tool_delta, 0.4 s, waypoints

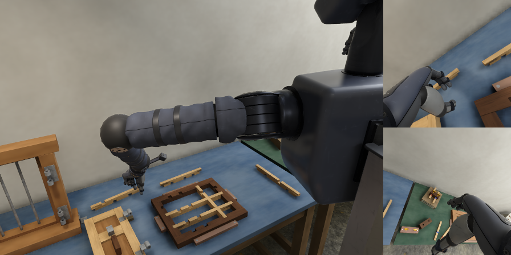R 619 167 995, 0 100 0, -13 0 99, 96, tips 15 -12 123, 21 106 124, 4 106 125, -13 107 122, -28 104 102. L -251 683 883, 0 100 -1, 56 0 -83, 31, tips 15 -24 124, 24 -70 126, 7 -70 126, -10 -40 66, -21 -39 60. Base. Camera 1653, -1 41 91, 100 4 0

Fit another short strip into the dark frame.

R500500500t500500500 L436411511500501496500t500500500i499500500m500499500r500500499l500500500 B500500500
